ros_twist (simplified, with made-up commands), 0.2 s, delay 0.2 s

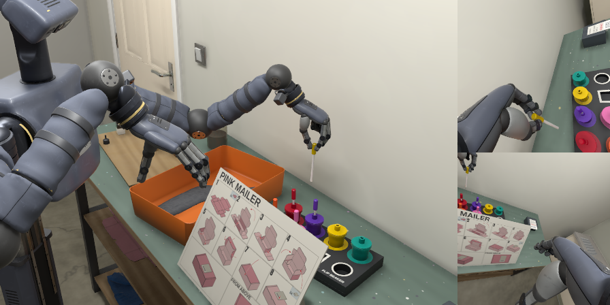R 459 -200 1321, 0 0 -100, 97 26 0, 96, tips 15 -12 123, 21 106 124, 4 106 125, -13 107 122, -28 104 102. L 674 340 1160, 3 1 -100, -100 -3 -3, 4, tips 15 -36 124, 23 -55 126, 6 -55 125, -10 -43 56, -22 -42 51. Base. Camera 792 -974 1783, -24 86 -44, 96 26 -2

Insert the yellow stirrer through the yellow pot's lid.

right_twist: {linear: {x: 0.000, y: 0.000, z: 0.000}, angular: {x: 0.00, y: 0.00, z: 0.00}}
right_gripper: {position: 0.096}
right_thumb: {thumb_x: 0.000, thumb_y: 0.000, thumb_z: 0.000}
right_index: {index_x: 0.000, index_y: 0.000, index_z: 0.000}
right_middle: {middle_x: 0.000, middle_y: 0.000, middle_z: 0.000}
right_ring: {ring_x: 0.000, ring_y: 0.000, ring_z: 0.000}
right_little: {little_x: 0.000, little_y: 0.000, little_z: 0.000}
left_twist: {linear: {x: 0.137, y: -0.187, z: -0.030}, angular: {x: 0.02, y: -0.01, z: -0.34}}
left_gripper: {position: 0.000}
left_thumb: {thumb_x: 0.000, thumb_y: 0.000, thumb_z: 0.000}
left_index: {index_x: 0.000, index_y: 0.000, index_z: 0.000}
left_middle: {middle_x: 0.000, middle_y: 0.000, middle_z: 0.000}
left_ring: {ring_x: 0.000, ring_y: 0.000, ring_z: 0.000}
left_little: {little_x: 0.000, little_y: 0.000, little_z: 0.000}
cmd_vel: {linear: {x: 0.000, y: 0.000}, angular: {z: 0.00}}
